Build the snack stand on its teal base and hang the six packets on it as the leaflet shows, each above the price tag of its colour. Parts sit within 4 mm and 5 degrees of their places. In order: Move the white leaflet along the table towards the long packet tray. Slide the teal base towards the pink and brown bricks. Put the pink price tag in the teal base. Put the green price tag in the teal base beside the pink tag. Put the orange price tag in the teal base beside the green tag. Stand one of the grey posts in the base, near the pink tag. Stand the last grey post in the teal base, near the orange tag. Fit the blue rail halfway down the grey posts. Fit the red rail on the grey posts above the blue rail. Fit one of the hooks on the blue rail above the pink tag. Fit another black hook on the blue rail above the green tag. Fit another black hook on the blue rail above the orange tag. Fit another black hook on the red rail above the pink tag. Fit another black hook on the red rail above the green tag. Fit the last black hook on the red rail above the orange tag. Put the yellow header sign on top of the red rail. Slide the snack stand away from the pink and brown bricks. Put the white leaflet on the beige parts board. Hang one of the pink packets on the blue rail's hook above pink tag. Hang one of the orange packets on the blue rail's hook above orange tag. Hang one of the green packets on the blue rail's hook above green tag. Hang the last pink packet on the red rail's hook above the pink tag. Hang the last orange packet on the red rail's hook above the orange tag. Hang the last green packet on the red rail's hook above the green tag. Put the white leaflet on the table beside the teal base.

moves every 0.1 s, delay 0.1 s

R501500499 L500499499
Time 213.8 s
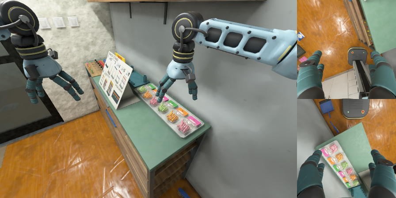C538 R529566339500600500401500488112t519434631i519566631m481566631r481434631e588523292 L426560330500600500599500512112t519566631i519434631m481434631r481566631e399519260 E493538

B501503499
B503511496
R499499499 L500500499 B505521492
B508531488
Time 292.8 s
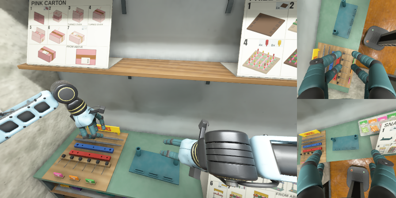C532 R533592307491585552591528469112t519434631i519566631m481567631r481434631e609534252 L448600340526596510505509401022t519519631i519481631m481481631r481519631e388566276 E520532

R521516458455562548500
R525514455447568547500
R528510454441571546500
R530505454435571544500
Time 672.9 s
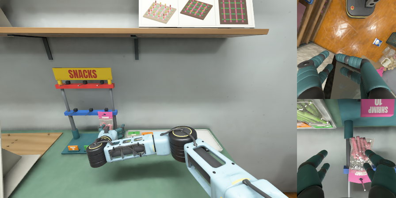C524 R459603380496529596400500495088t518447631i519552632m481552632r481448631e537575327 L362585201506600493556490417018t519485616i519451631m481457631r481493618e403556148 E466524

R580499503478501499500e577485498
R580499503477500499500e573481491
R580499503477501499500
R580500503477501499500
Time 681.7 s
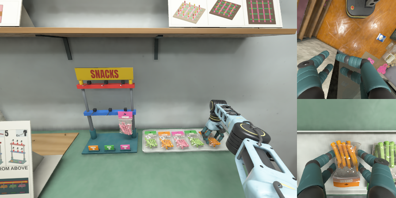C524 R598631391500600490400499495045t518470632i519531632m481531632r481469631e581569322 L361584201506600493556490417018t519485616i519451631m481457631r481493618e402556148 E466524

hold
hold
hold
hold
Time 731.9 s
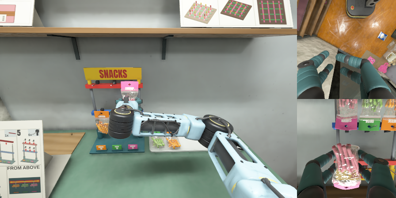C524 R482561373496521598400500496043t518471631i519530632m481529631r481471631e558566329 L361584201506600493556490417018t519485616i519451631m481457631r481493618e402556148 E466524

R501504508
R501502506
R501502506
R500502508
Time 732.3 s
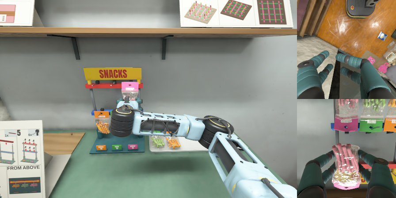C524 R482562376496521598400500496043t518471631i519530632m481529631r481471631e559567329 L362584201506600493556490417018t519485616i519451631m481457631r481493618e402556148 E466524

R500503510
R500503511
R500504512501500501500
R501505512503500501500
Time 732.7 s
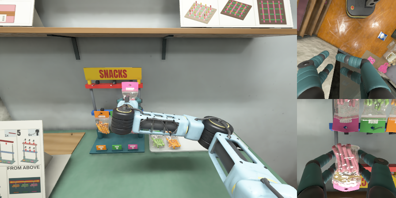C524 R481564380496521598400500496043t518471631i519530632m481529631r481471631e559567329 L361584201506600493556490417018t519485616i519451631m481457631r481493618e402556148 E466524

R501505512
R501505513503499500500
R501503514
R501503515502500500500
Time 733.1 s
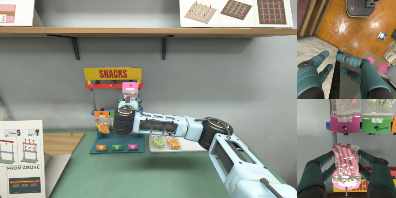C524 R481565385495517598400500495043t518471631i519530632m481529631r481471631e559568329 L362584201506600493556490417018t519485616i519451631m481457631r481493618e402556148 E466524

R501502515502500500500e500499500
R501501514e500499500
R501501513502500501500e500499500
R501501512
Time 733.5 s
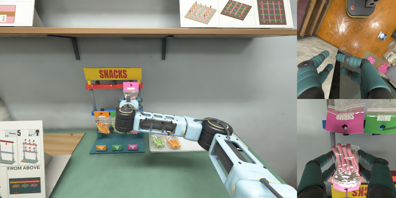C524 R481566390495515599400500495043t518471631i519530632m481529631r481471631e559569329 L362585201506600493556490417018t519485616i519451631m481457631r481493618e402556148 E466524

R501500508
hold
hold
hold
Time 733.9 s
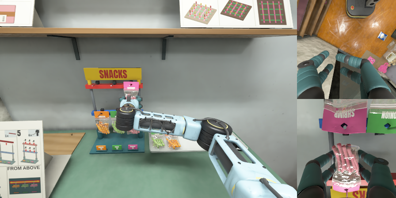C524 R480567393495514599400500495043t518471631i519530632m481529631r481471631e558569329 L362585201506600493556490417018t519485616i519451631m481457631r481493618e402556148 E466524

R501500500
R501500500
hold
hold
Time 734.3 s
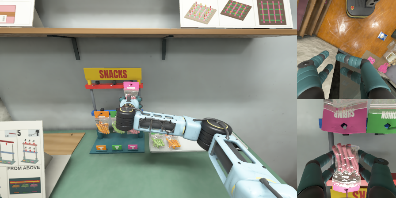C524 R480567393495514599400500495043t518471631i519530632m481529631r481471631e558569329 L362585201506600493556490417018t519485616i519451631m481457631r481493618e402556148 E466524

hold
hold
hold
hold
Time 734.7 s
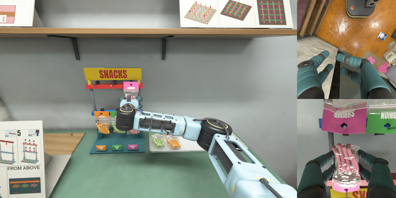C524 R480567393495514599400500495043t518471631i519530632m481529631r481471631e558569329 L362585201506600493556490417018t519485616i519451631m481457631r481493618e402556148 E466524

Rt500496500i500504500m500504500r500496500
Rt500485500i500514500m500515500r500485500
Rt500485500
Rm500512500r500488500
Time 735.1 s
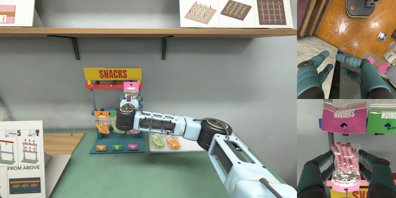C524 R480567393495514599400500495058t518463632i519537632m481535632r481465632e558569329 L362585201506600493556490417018t519485616i519451631m481457631r481493618e402556148 E466524

Ri500505499
hold
hold
hold
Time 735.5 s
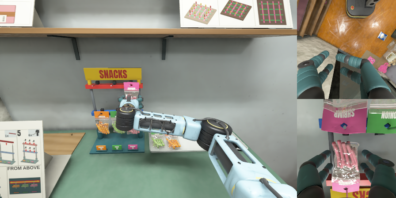C524 R480567393495514599400500495072t518456631i519544631m481544631r481456631e558569329 L362585201506600493556490417018t519485616i519451631m481457631r481493618e402556148 E466524

hold
hold
hold
hold
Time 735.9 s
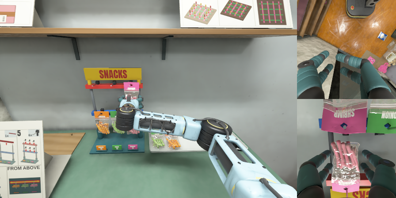C524 R480567393495514599400500495072t518456631i519544631m481544631r481456631e558569329 L362585201506600493556490417018t519485616i519451631m481457631r481493618e402556148 E466524

hold
hold
hold
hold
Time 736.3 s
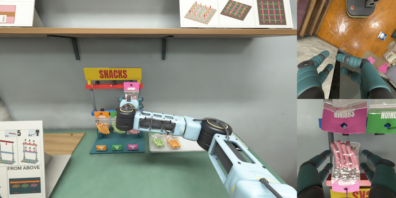C524 R480567393495514599400500495072t518456631i519544631m481544631r481456631e558569329 L362585201506600493556490417018t519485616i519451631m481457631r481493618e402556148 E466524

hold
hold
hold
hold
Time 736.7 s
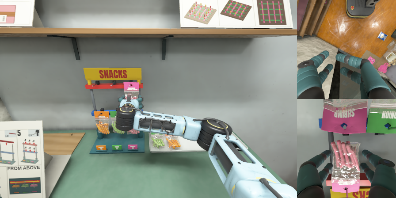C524 R480567393495514599400500495072t518456631i519544631m481544631r481456631e558569329 L362585201506600493556490417018t519485616i519451631m481457631r481493618e402556148 E466524

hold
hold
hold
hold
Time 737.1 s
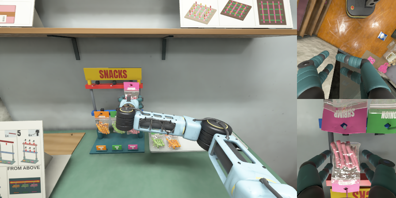C524 R480567393495514599400500495072t518456631i519544631m481544631r481456631e558569329 L362585201506600493556490417018t519485616i519451631m481457631r481493618e402556148 E466524

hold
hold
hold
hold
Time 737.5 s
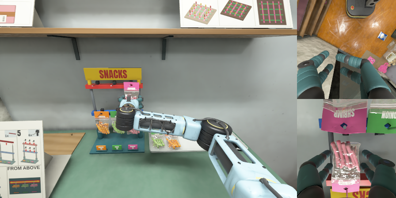C524 R480567393495514599400500495072t518456631i519544631m481544631r481456631e558569329 L362585201506600493556490417018t519485616i519451631m481457631r481493618e402556148 E466524

R502498489t500497500i500503500m500503500r500497500
R504496478499500500500t500493500i500507500m500507500r500493500
R510495469495500499500
R518495468489500499500
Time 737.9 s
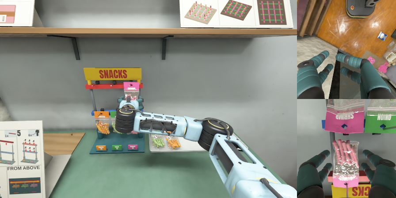C524 R481566388495515599400500495080t518452631i519548631m481547632r481453632e559569329 L362585201506600493556490417018t519485616i519451631m481457631r481493618e403556148 E466524

R530499480480500499500
R539503493473500499500
R544511501468500499500
R546519504467500498500
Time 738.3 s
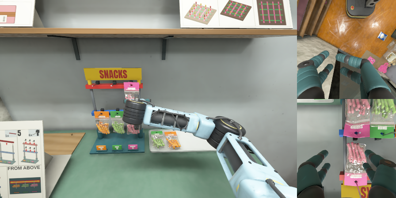C524 R491567382495539592400500495086t518449631i519551631m481550632r481450632e566567328 L362585201506600493556490417018t519485616i519451631m481457631r481493618e402556148 E466524

R546527505466500498500
R546533505466500498500
R545536505466500499500e522496491
R545539505467500499500
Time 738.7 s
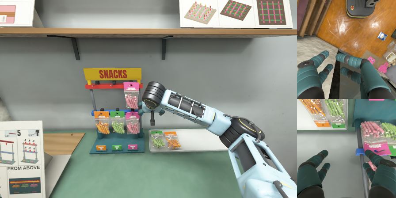C524 R507578383497573568400501494086t518449631i519551631m481550632r481449631e577565325 L361585201506600493556490417018t519485616i519451631m481457631r481493618e402556148 E466524

R545540505467500499500
R545541505467500499500
R545541506467500498500
R545541506468500498500
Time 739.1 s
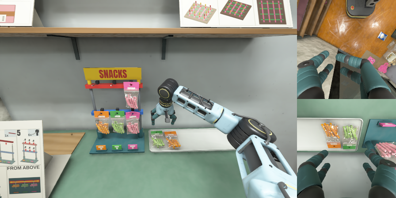C524 R523593385498595532400500494086t518449631i519551631m481550632r481449631e582565322 L361584201506600493556490417018t519485616i519451631m481457631r481493618e402556148 E466524

R542543505469500498500
R537543504473500499500
R526538503481500499500
R515532501490500499500
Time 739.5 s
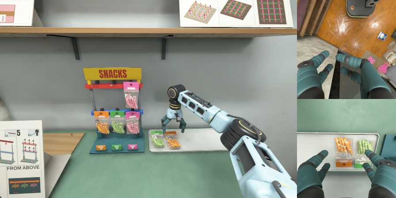C524 R538609386499600495400499494086t518449631i519551631m481550632r481449631e578567324 L361584201506600493556490417018t519485616i519451631m481457631r481493618e402556148 E466524

R506520500
hold
hold
hold
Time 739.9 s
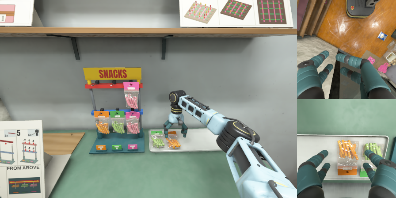C524 R540616387500599489400499494086t518449631i519551631m481550632r481449631e575569325 L361584201506600493556490417018t519485616i519451631m481457631r481493618e402556148 E466524

hold
hold
hold
hold
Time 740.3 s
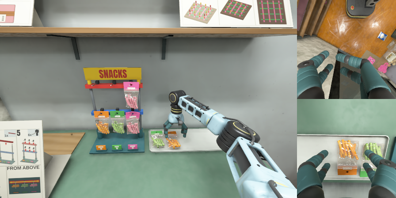C524 R540616387500599490400500494086t518449631i519551631m481550632r481449631e575569325 L361584201506600493556490417018t519485616i519451631m481457631r481493618e402556148 E466524

hold
R500499498
R499499498
hold
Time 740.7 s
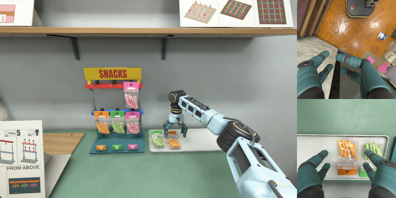C524 R540616386500599490400500494086t518449631i519551631m481550632r481449631e575569324 L361584201506600493556490417018t519485616i519451631m481457631r481493618e402556148 E466524

hold
hold
hold
hold
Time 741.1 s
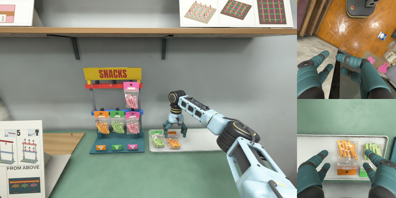C524 R540616386500599490400500494086t518449631i519551631m481550632r481449631e575569324 L361584201506600493556490417018t519485616i519451631m481457631r481493618e402556148 E466524

hold
hold
R501511500500501500500
R501523501500502500500
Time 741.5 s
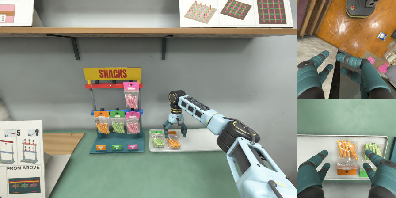C524 R540616386500599490400500494086t518449631i519551631m481550632r481449631e575569324 L361584201506600493556490417018t519485616i519451631m481457631r481493618e402556148 E466524

R501530501
R500529500
R500525500
R501520499
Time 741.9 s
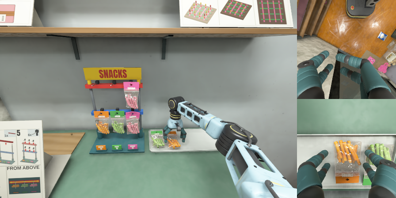C524 R540626387500599489400500495086t518449631i519551631m481550632r481449631e574572324 L361584201506600493556490417018t519485616i519451631m481457631r481493618e402556148 E466524

R501512499
hold
hold
R500501500i500502500m500499500
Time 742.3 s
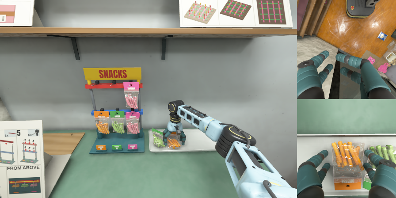C524 R540630387500599490400499495085t518449631i519550631m481552631r481449631e574574324 L361584201506600493556490417018t519485616i519451631m481457631r481493618e402556148 E466524

hold
R500500499500500499500i500502500
R500500499i500502500
hold
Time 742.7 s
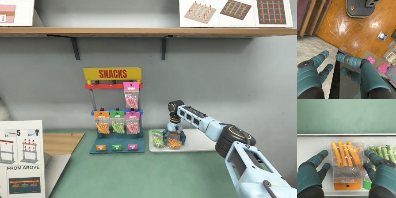C524 R540630387500599490400500495086t518449631i519550631m481552631r481449631e574574324 L361584201506600493556490417018t519485616i519451631m481457631r481493618e402556148 E466524

Ri500502500m500498500
hold
Ri500503500
hold
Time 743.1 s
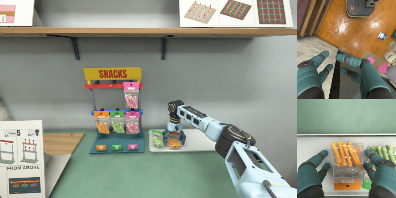C524 R540630387500599490400500495086t518449631i519551631m481552631r481449631e574574324 L361584201506600493556490417018t519485616i519451631m481457631r481493618e402556148 E466524

Rm500498500
Ri500502499
hold
hold
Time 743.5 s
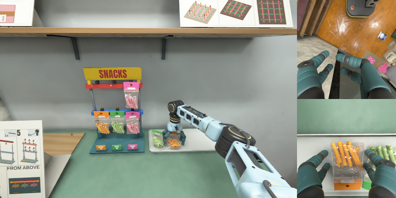C524 R540630387500599490400500495086t518449631i519551631m481552631r481449631e574574324 L361584201506600493556490417018t519485616i519451631m481457631r481493618e402556148 E466524

Rm500497501
hold
Rt500508500i500492500m500493501r500508500
Rt500523500i500483501m500483501r500517501
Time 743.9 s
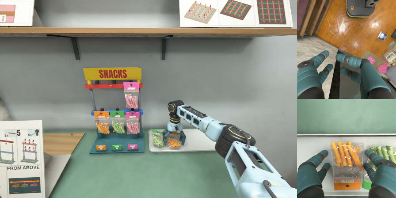C524 R540630387500599490400500495086t518449631i519551631m481552631r481449631e574574324 L361584201506600493556490417018t519485616i519451631m481457631r481493618e402556148 E466524

Ri500483501r500517501
Ri500484500m500483501r500516500
Ri500488500m500484500r500511499
Ri500491499
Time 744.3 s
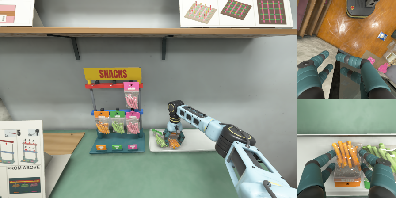C524 R540630387500599490400500495051t518469632i519536632m481539632r481466632e574574324 L361584201506600493556490417018t519485616i519451631m481457631r481493618e402556148 E466524

Rr500505499
hold
Rm500495499
hold
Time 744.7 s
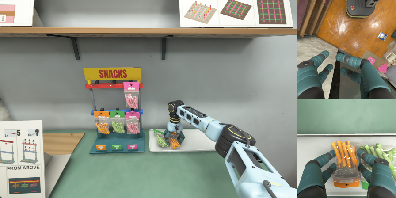C524 R540630387501599490400500495045t518470632i519531631m481532632r481469632e574574324 L361584201506600493556490417018t519485616i519451631m481457631r481493618e402556148 E466524

hold
hold
hold
hold
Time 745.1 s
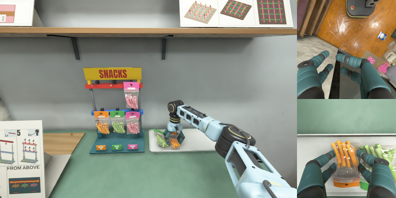C524 R540630387501599490400500495044t518470632i519530631m481531631r481470632e574574324 L361584201506600493556490417018t519485616i519451631m481457631r481493618e402556148 E466524

hold
hold
hold
hold
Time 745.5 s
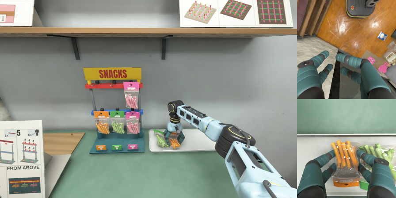C524 R540630387501599490400500495044t518470632i519530631m481531631r481470632e574574324 L361584201506600493556490417018t519485616i519451631m481457631r481493618e402556148 E466524

hold
R501489499
R501476499
R500465499
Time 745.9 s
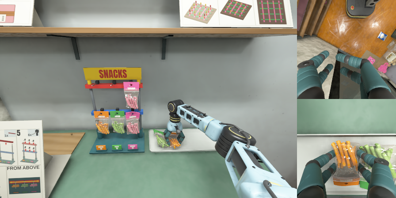C524 R540628387501599490400500495044t518470632i519530631m481531631r481470631e574574324 L361584201506600493556490417018t519485616i519451631m481457631r481493618e402556148 E466524

R499460498502500500500e504484501
R494456495507500500500
R489453490512500501500
R483454485519500501500
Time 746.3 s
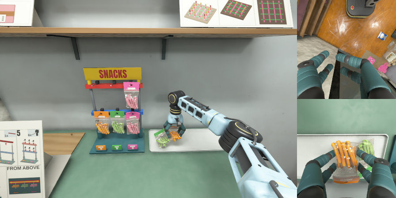C524 R538614386501600495400500495044t518471632i519530631m481530631r481470631e577569324 L361584201506600493556490417018t519485616i519451631m481457631r481493618e402556148 E466524

R478458481524500501500
R475461479528500501500
R473463478529500502500
R473463478529500502500
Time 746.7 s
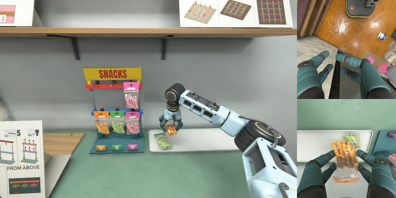C524 R530599381500596526400501496044t518471632i519530631m481530631r481470631e586565319 L361584201506600493556490417018t519485616i519451631m481457631r481493618e402556148 E466524

R473463478529500502500
R473464479528500502500
R473464479528499502500
R473465480529499501500
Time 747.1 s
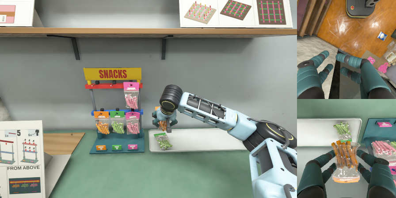C524 R520585374498581559400500496044t518471632i519530631m481530631r481470631e591563317 L361584201506600493556490417018t519485616i519451631m481457631r481493618e402556148 E466524

R472465480529499501500
R464465480528500502500
R455467482527500502500
R444473486522500501500e443505527
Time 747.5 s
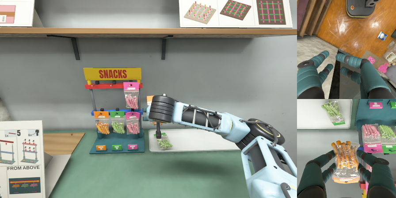C524 R508572367496555584400500495044t518471632i519530631m481530631r481470631e585564320 L361584201506600493556490417018t519485616i519451631m481457631r481493618e402556148 E466524

R437480490517500501500e432500524
R433485492512500500500
R432488493510500500500
R432490493509500500500
